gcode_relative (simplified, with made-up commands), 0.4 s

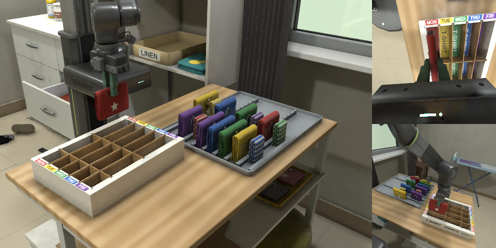R 432 -290 199, 0 1 -100, 100 5 0, 16. Base. Camera 1324 -944 638, -59 66 -45, 74 67 1

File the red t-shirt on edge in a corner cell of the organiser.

G91 G1 X-0.3 Y-0.6 Z-0.6 A0.0 B0.0 C0.0 S11.0
